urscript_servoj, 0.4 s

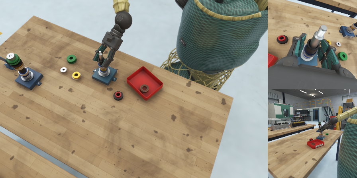R joints 133 36 54 129 52 42 88, 702 1 138, 70 38 -60, 47 -88 0, 48. Torso joints 398. Camera 805 639 966, -20 -44 -87, -92 39 1
servoj([2.3282, 0.6307, 0.9372, 2.2504, 0.9097, 0.7358, 1.5334])
rq_move(145)
set_torso([0.398])

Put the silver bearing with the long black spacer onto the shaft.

servoj([2.2339, 0.6393, 0.9441, 2.2682, 0.7466, 0.7779, 1.6166])
rq_move(167)
